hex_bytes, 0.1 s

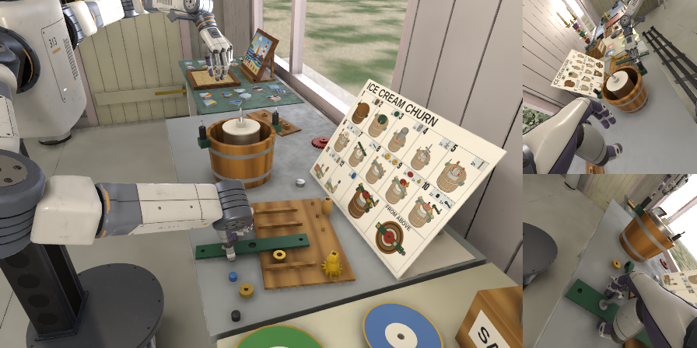R -68 555 579, 6 100 1, -8 -1 100, 45, tips 14 16 124, 25 76 125, 7 77 125, -10 41 57, -22 41 52. L -147 330 1126, 0 100 0, -61 0 79, 35, tips 15 -22 125, 24 -72 126, 6 -71 125, -10 -40 66, -21 -39 60. Base. Camera 1341, 0 53 85, 100 0 0

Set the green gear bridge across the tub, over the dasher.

8008008008008008008237FB80D7FE7F17EE8098008008008007F88198057FF810800800800800800800A3E800800800800800800800800800800800800800800800800800800
